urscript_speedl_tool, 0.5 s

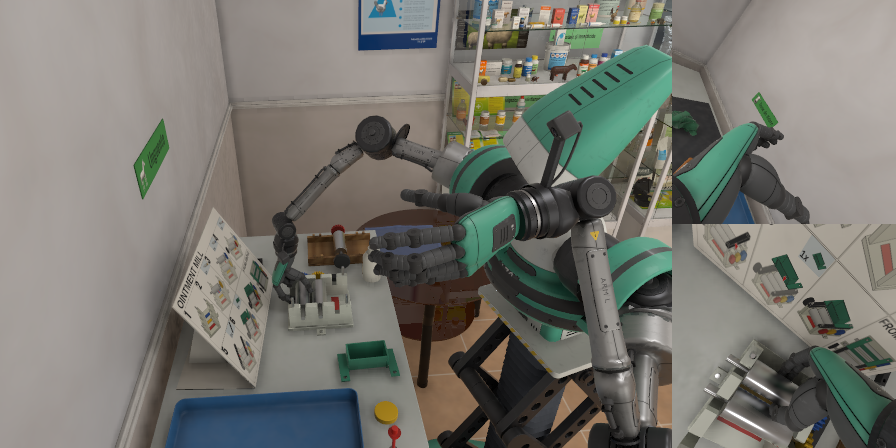R -113 926 1097, 61 79 1, -79 61 -5, 37, tips 14 21 124, 24 73 126, 6 73 126, -10 42 56, -22 40 51. L 65 314 502, -92 11 38, 38 -4 92, 96, tips 15 12 123, 21 -106 124, 4 -106 125, -13 -107 122, -28 -104 102. Base. Camera 986, -1 53 85, 100 2 0

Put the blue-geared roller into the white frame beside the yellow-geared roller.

speedl(in_tool([0.001, 0.000, 0.001, 0.00, 0.00, 0.00]), a=5) # right
rq_move(129) # right
set_thumb([0.002, -0.015, 0.000]) # right
set_index([0.000, 0.009, 0.000]) # right
set_middle([0.000, 0.011, -0.001]) # right
set_ring([0.000, -0.002, 0.012]) # right
set_little([0.002, -0.001, 0.013]) # right
speedl(in_tool([0.000, 0.000, 0.000, 0.00, 0.00, 0.00]), a=5) # left
rq_move(0) # left
set_thumb([0.000, 0.000, 0.000]) # left
set_index([0.000, 0.000, 0.000]) # left
set_middle([0.000, 0.000, 0.000]) # left
set_ring([0.000, 0.000, 0.000]) # left
set_little([0.000, 0.000, 0.000]) # left
set_base([0.000, 0.000, 0.000])
